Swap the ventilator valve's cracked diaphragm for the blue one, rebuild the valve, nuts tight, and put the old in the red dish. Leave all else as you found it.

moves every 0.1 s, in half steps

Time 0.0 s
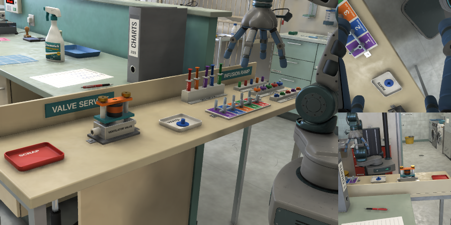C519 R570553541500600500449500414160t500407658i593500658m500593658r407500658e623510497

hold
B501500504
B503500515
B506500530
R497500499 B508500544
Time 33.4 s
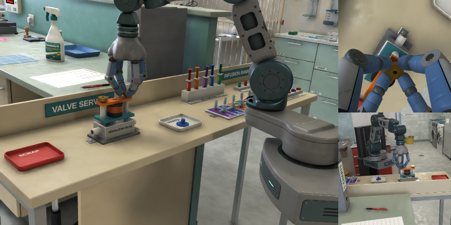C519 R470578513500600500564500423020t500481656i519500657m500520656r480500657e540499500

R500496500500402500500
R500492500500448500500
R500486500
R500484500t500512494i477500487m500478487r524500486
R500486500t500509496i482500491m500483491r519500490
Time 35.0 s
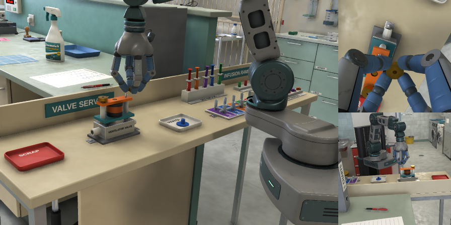C519 R476573507500600501532501405020t500481656i519500657m500520656r480500657e547496498

R529532471497612499500
R529538471500612500500
R529542471500610500500
R529548471500610500500
R529554471500610500500
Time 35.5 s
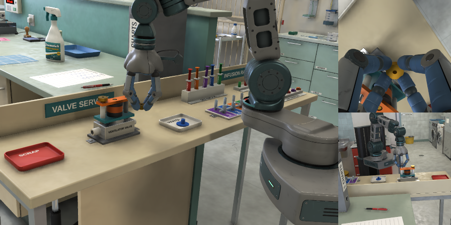C519 R484585499500600500428500431020t500481656i519500657m500520656r480500657e551493494

R528566474500608500500e497500495
R526574475498600501500
R519574484497572499500
R510564489499540498500
R505548496500516500500
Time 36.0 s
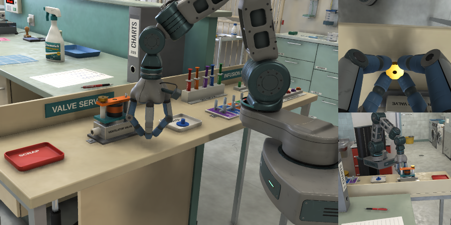C519 R490604493501600500400501498020t500481656i519500657m500520656r480500657e546494492

R502530499t500511495i481500489m500481490r520500489
R501514502t500504498i493500497m500493497r507500497
Rt500499500i501500500m500501500r499500500
Rt500497500i503500500m500503500r496500500
R500500500t500495500i505500500m500505500r495500500
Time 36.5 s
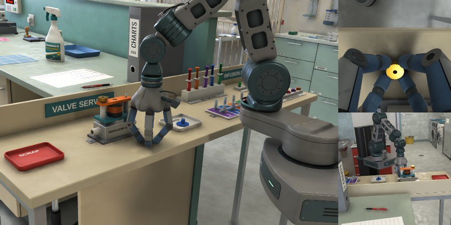C519 R490608493500600500400500500024t500479656i522500657m500522657r479500657e544495492

Rt500490500i510500500m500510500r489500500
Rt500491501m500508500r488500500
Rt500494501i506500500r489500500
Rr494500500
Rr501500500
